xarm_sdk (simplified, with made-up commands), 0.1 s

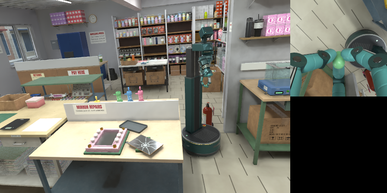R 421 -482 291, 1 -1 -100, -92 38 -1, 10, tips 0 -12 151, 11 6 151, -12 7 151. Base. Camera 1388 -1852 827, -77 54 -35, 60 80 -9
arm.set_servo_cartesian([421.0, -481.8, 290.9, -179.6, -0.3, -112.6])
arm.set_gripper_position(55)
arm.move_thumb(0.0, -12.4, 150.8)
arm.move_index(11.0, 6.4, 151.2)
arm.move_middle(-12.2, 7.0, 150.9)
base.move(0.0, 0.0, 0.0)

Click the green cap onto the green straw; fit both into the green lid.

arm.set_servo_cartesian([422.3, -482.3, 290.1, -179.6, -0.2, -112.6])
arm.set_gripper_position(218)
arm.move_thumb(-2.0, 17.8, 130.6)
arm.move_index(-29.0, -9.7, 117.2)
arm.move_middle(29.6, -17.9, 103.1)
base.move(-56.2, -2.2, 4.7)
